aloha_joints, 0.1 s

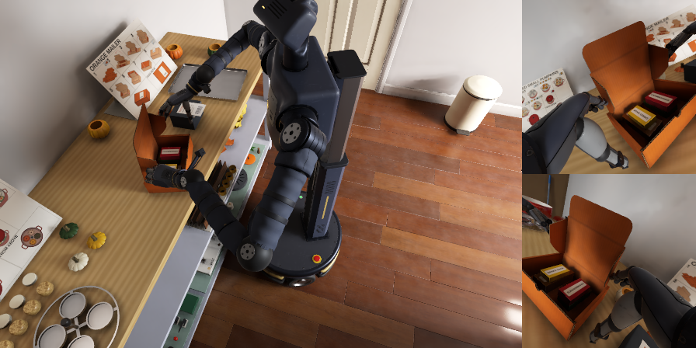R joints 18 70 -39 128 29 -34 59, 486 -213 980, 26 34 -90, 92 18 34, 96, tips 15 -12 123, 21 106 124, 4 106 126, -13 106 121, -28 104 102. L joints 50 51 -70 118 31 -38 56, 519 72 978, 18 -39 -90, -85 39 -34, 96, tips 16 11 123, 21 -107 124, 4 -106 125, -12 -106 122, -28 -104 102. Torso joints 757. Base. Camera 250 818 1951, -6 -59 -81, -99 14 -3
[0.873, 0.889, -1.218, 2.066, 0.537, -0.672, 0.986, 1.00, 0.016, 0.011, 0.123, 0.021, -0.107, 0.124, 0.004, -0.106, 0.125, -0.012, -0.106, 0.122, -0.028, -0.104, 0.102, 0.313, 1.224, -0.682, 2.230, 0.500, -0.601, 1.032, 1.00, 0.015, -0.012, 0.123, 0.021, 0.106, 0.124, 0.004, 0.106, 0.126, -0.013, 0.106, 0.121, -0.028, 0.104, 0.102, 0.757, 0.000, 0.000, 0.000]

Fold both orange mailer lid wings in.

[0.970, 0.979, -1.282, 2.006, 0.795, -0.540, 0.827, 0.76, 0.015, -0.007, 0.125, 0.021, -0.093, 0.125, 0.004, -0.093, 0.125, -0.012, -0.094, 0.122, -0.027, -0.095, 0.107, 0.363, 1.361, -0.733, 2.170, 0.741, -0.427, 0.904, 0.83, 0.015, 0.001, 0.124, 0.021, 0.093, 0.125, 0.004, 0.093, 0.125, -0.013, 0.093, 0.121, -0.027, 0.095, 0.107, 0.757, 0.000, 0.000, 0.000]
